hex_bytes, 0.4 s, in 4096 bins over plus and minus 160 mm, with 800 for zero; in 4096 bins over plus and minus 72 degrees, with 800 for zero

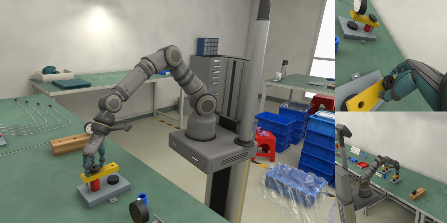R -219 421 650, 0 100 3, -43 2 -90, 31, tips 13 10 104, 13 69 105, 6 36 62. Base. Camera 1324, 1 32 95, 100 -3 0

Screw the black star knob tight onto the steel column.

8007F67F57F880045CA05800800800800800800800800800800800800
